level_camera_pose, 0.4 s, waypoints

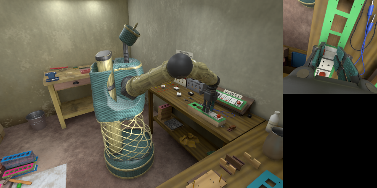R 484 633 980, 0 100 -1, 87 1 49, 36. Base. Camera 1444, -2 44 90, 100 4 0
R621658495500600499587501549036 B500500500

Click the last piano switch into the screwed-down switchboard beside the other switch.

R621656495499600500587501549036
